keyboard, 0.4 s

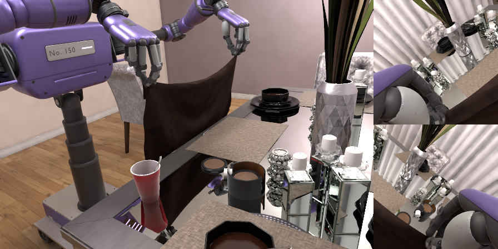R -166 207 998, 1 100 -3, 85 -2 -52, 0, tips 30 73 215, 41 97 219, 10 94 217, -18 75 98, -39 73 88. L 260 206 1590, 1 100 -2, -76 2 65, 0, tips 28 -74 215, 40 -90 218, 11 -96 219, -18 -75 98, -39 -74 89. Camera 568, -3 37 93, 100 8 0

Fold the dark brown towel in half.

R> d75 f2 s53 k1 l2 L> d76 f2 s54 k2 l2
